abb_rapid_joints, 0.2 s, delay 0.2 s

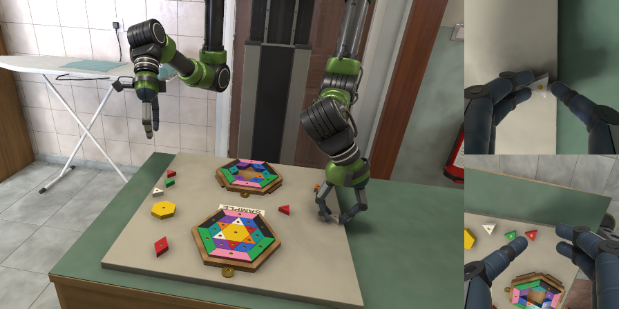R joints 21 -8 130 23 -89 150, 425 -309 978, 0 1 -100, -96 -27 0, 32, tips 0 -25 145, 12 24 147, -12 24 147. L joints -14 13 87 -41 -101 -93, 544 181 867, 0 0 -100, 15 99 0, 21, tips 0 19 145, 12 -18 146, -12 -19 147. Torso joints 684. Base. Camera 1164 6 1307, -89 -11 -45, -15 99 5
T_ROB_R: MoveAbsJ [21.5,-7.7,130.4,23.1,-89.1,149.8], vmax, fine, tool0;
T_ROB_R: g_MoveTo 32.3;
T_ROB_R: Set_thumb [0.0,-25.1,145.3];
T_ROB_R: Set_index [11.5,24.3,146.8];
T_ROB_R: Set_middle [-11.5,24.2,146.7];
T_ROB_L: MoveAbsJ [-13.6,13.0,86.9,-40.7,-100.9,-92.7], vmax, fine, tool0;
T_ROB_L: g_MoveTo 20.6;
T_ROB_L: Set_thumb [0.0,19.3,145.4];
T_ROB_L: Set_index [11.5,-17.9,146.4];
T_ROB_L: Set_middle [-11.5,-18.8,147.0];
Set_torso [684.1];
Set_base [0.0,0.0,0.0];

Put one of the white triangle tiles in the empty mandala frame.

T_ROB_R: g_MoveTo 31.9;
T_ROB_R: Set_index [11.5,24.0,146.7];
T_ROB_R: Set_middle [-11.5,23.9,146.6];
T_ROB_L: g_MoveTo 4.4;
T_ROB_L: Set_thumb [0.0,10.5,145.4];
T_ROB_L: Set_index [11.5,-10.6,146.4];
T_ROB_L: Set_middle [-11.5,-9.5,146.5];
Set_base [0.0,0.1,0.0];
